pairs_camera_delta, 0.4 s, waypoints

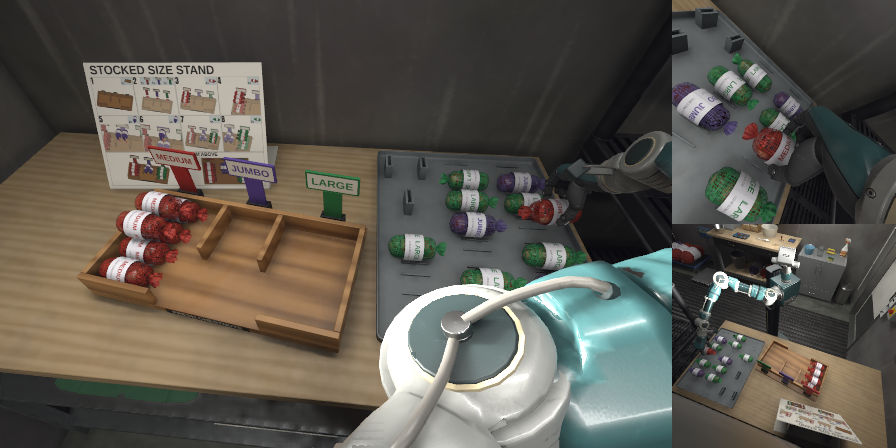R 454 -33 691, 1 68 73, -1 -73 68, 33, tips 15 13 124, 16 78 125, 6 44 64, -10 41 58, -22 41 52. Base. Head -55 48. Camera 1412, 0 -67 -75

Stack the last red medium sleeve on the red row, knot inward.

position x=-32 y=-35 z=-57 rotation rx=-3.4 ry=-19.1 rz=-22.6 grip=-15 thumb thumb_x=+1 thumb_y=+18 thumb_z=-2 index index_x=+2 index_y=-18 index_z=-3 middle middle_x=+0 middle_y=+1 middle_z=-1 ring ring_x=+0 ring_y=+1 ring_z=-1 little little_x=+0 little_y=+1 little_z=-1 | base forward=+0 left=+0 turn_left=+0.0 | head pan=+0.1 tilt=+0.0
